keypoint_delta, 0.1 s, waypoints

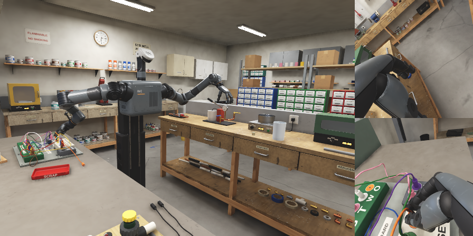R -929 414 1535, -45 69 -57, -66 17 73, 0, tips 17 35 124, 24 54 126, 6 44 74, -13 40 67. L 397 145 1728, 0 100 0, -68 0 73, 96, tips 17 13 122, 29 -106 123, 6 -107 125, -18 -107 121. Base. Camera 503, 0 17 99, 100 -2 0

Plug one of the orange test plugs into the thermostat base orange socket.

R500506500503499497497500503t501509496i499492496m500500497r500500497 L500500500
